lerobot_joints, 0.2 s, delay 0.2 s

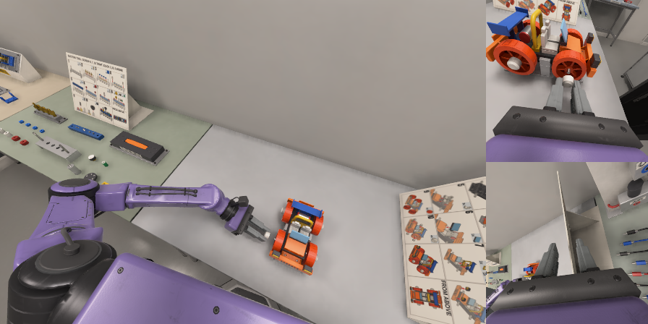R joints 115 115 87 93 87 92 -31, 401 -610 1152, 66 31 -68, -11 -86 -50, 36. L joints 45 59 95 120 -51 -37 110, 320 16 900, -13 -89 -44, -99 14 0, 19. Torso joints 811. Base. Camera 120 23 1520, 59 18 -79, 30 -95 0
{"right_j1.pos": 114.7, "right_j2.pos": 114.6, "right_j3.pos": 86.9, "right_j4.pos": 92.6, "right_j5.pos": 87.1, "right_j6.pos": 91.8, "right_j7.pos": -30.7, "right_grip.pos": 39, "left_j1.pos": 45.1, "left_j2.pos": 58.6, "left_j3.pos": 95.1, "left_j4.pos": 119.6, "left_j5.pos": -50.7, "left_j6.pos": -37.0, "left_j7.pos": 110.2, "left_grip.pos": 21, "t1.pos": 811.0, "forward.pos": 0.0, "left.pos": 0.0, "turn_left.pos": 0.0}

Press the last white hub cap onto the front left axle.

{"right_j1.pos": 114.7, "right_j2.pos": 114.7, "right_j3.pos": 86.9, "right_j4.pos": 92.8, "right_j5.pos": 87.1, "right_j6.pos": 91.7, "right_j7.pos": -30.6, "right_grip.pos": 39, "left_j1.pos": 44.1, "left_j2.pos": 57.0, "left_j3.pos": 94.9, "left_j4.pos": 119.5, "left_j5.pos": -52.6, "left_j6.pos": -34.5, "left_j7.pos": 110.7, "left_grip.pos": 0, "t1.pos": 811.3, "forward.pos": -0.1, "left.pos": 0.0, "turn_left.pos": 0.0}
